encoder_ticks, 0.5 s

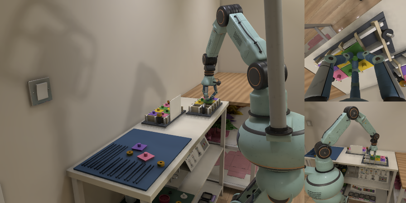R joints 48 37 98 9 40 -82, 337 -388 91, 1 0 -100, 89 46 1, 10, tips 0 -14 145, 12 6 146, -11 6 146. Torso joints 286. Base. Camera -110 1157 537, 47 -84 -28, -88 -48 -4
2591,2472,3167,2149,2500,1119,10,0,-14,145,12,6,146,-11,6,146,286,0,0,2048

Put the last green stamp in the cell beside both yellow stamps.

2600,2482,3169,2184,2487,1115,0,0,-1,139,-7,-3,135,7,-4,134,286,0,0,2048
